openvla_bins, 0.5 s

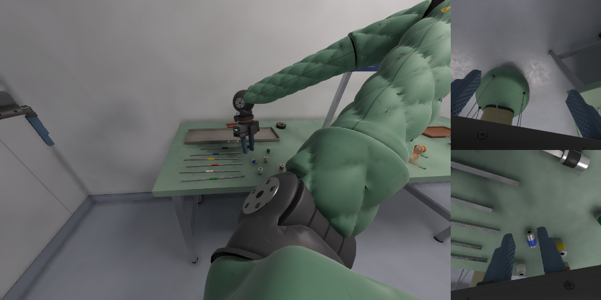R 104 -2 676, 15 92 37, 81 -33 49, 30. L -466 6 325, 0 83 56, 48 -49 73, 110. Camera 1230, 0 -83 -56

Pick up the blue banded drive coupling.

138 154 132 128 128 128 69 128 128 128 128 128 128 255
